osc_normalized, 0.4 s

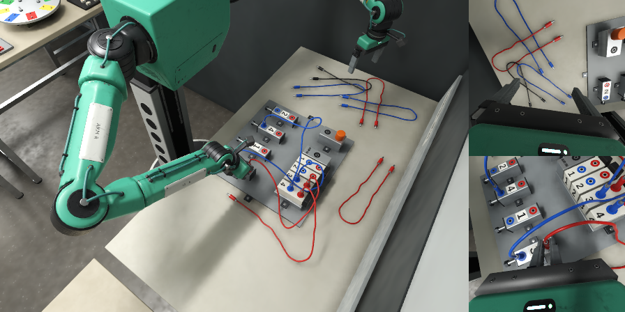R 420 -114 74, 15 58 -80, 97 -26 -1, 12. L 556 431 210, -1 0 -100, -39 -92 1, 110. Base. Camera 725 -598 956, -34 46 -82, 81 59 -1

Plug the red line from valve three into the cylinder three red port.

[-0.001, -0.004, -0.074, 0.000, 0.000, 0.000, 1.00, 0.000, 0.000, 0.000, 0.000, 0.000, 0.000, -1.00, 0.000, 0.000, 0.000]
